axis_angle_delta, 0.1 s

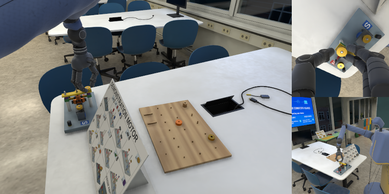R 702 -22 149, 0 0 -100, -99 10 0, 31, tips 0 -27 177, 15 26 178, -15 26 178. Base. Camera 123 -710 650, 71 43 -56, 51 -86 -1

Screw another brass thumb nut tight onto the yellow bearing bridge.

position: 0.0 0.1 0.1; rotation: -0.02 0.00 1.00 25.0; thumb: 0.0 0.0 0.0; index: 0.0 -0.1 0.0; middle: 0.0 0.0 0.0
base: 0.0 0.0 0.0
